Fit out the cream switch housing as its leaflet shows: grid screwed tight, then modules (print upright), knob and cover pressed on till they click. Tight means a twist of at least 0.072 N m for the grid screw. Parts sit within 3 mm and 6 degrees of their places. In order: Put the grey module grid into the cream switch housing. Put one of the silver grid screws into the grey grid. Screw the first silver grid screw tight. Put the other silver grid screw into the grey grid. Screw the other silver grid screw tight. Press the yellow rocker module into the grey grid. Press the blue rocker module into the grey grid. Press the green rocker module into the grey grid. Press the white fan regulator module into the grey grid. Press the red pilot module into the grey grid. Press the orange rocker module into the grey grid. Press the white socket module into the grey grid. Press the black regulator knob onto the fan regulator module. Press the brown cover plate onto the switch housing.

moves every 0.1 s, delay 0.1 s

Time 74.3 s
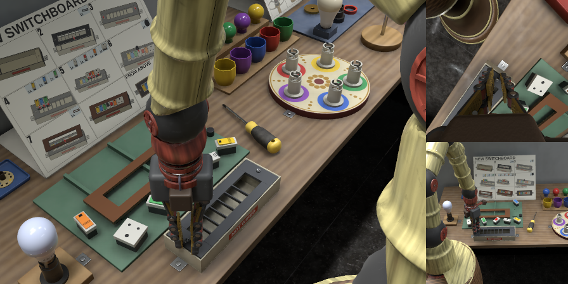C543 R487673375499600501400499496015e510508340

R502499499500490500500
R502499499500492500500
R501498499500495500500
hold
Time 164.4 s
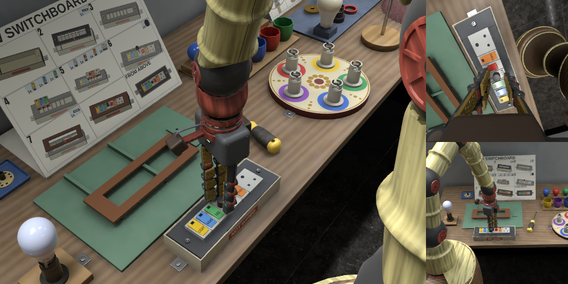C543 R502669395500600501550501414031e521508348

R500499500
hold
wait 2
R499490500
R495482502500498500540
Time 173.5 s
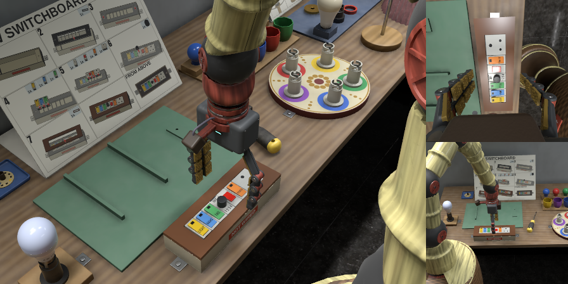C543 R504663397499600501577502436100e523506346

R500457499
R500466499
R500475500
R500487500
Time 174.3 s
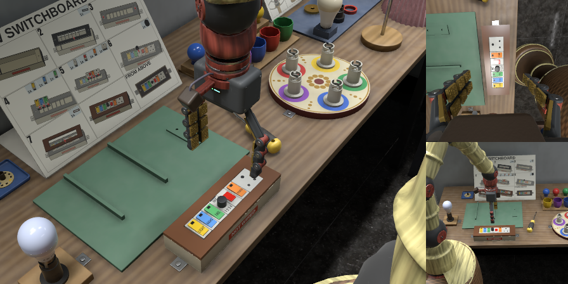C543 R504646397499600500577501436110e527496334

hold
hold
hold
hold
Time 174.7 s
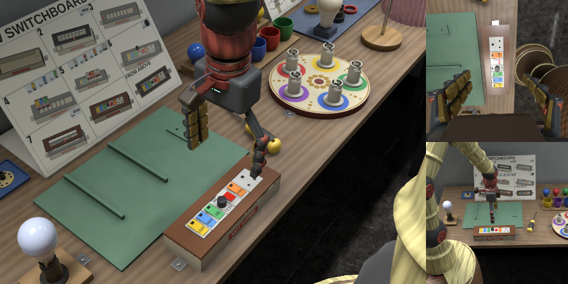C543 R504646397499600500577501436110e527496334

hold
hold
hold
hold
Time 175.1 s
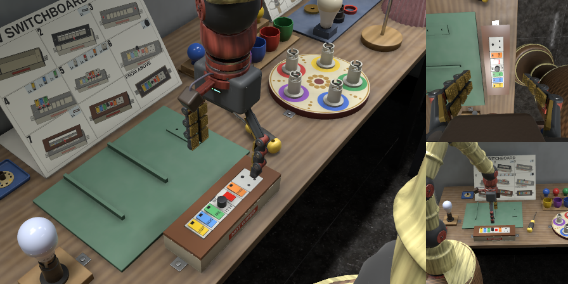C543 R504646397499600500577501436110e527496334

done
